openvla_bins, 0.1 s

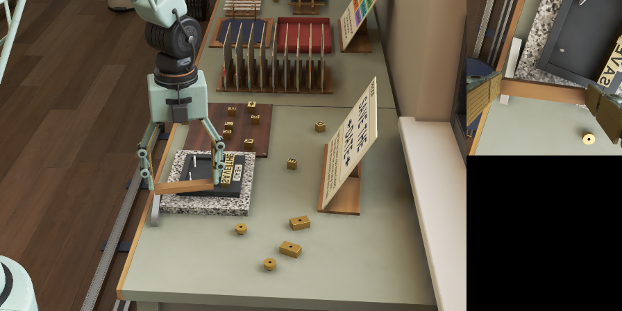R -112 50 1576, 2 86 50, 99 -9 11, 129. Base. Camera 923, -2 -86 -51

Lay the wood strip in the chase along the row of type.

133 123 135 127 102 111 175 128 128 128
